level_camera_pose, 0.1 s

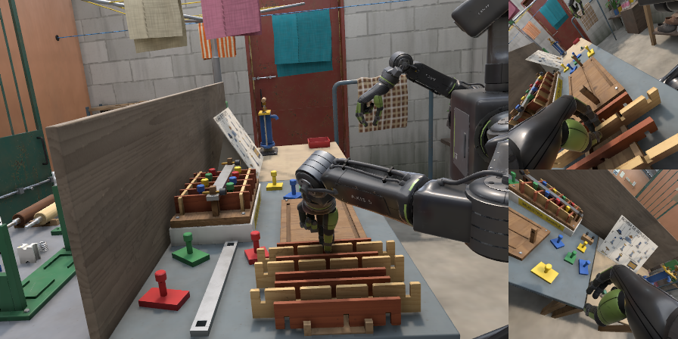R 388 222 1447, 0 100 0, -97 0 26, 15, tips 15 32 124, 24 62 126, 6 62 126, -10 40 66, -22 39 60. L 120 374 811, 1 100 7, -8 7 -99, 3, tips 15 -38 124, 24 -56 125, 7 -56 126, -10 -40 64, -21 -39 58. Base. Camera 436, -2 24 97, 100 9 0
R597555612500600500403500526015t500500500i500500500m500500500r500500500l500500500 L530594453501600507492507401003t500500500i500500500m500500500r500500500l500500500 B500500500

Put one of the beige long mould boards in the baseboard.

L530594453501600507492508401000t502484494i499506498m499509496r500500497l501499498
